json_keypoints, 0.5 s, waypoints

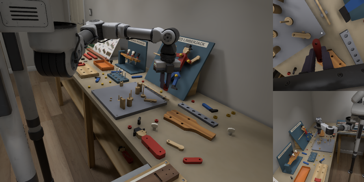R 688 36 116, 2 0 -100, 97 -23 2, 16. Base. Camera 222 -591 440, 41 81 -43, 90 -43 5
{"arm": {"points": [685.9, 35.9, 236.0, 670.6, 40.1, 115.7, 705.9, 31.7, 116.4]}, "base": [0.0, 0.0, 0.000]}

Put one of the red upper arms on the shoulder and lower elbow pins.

{"arm": {"points": [628.6, 113.7, 217.8, 619.9, 116.1, 97.7, 640.0, 112.2, 97.9]}, "base": [0.0, 0.2, 0.000]}
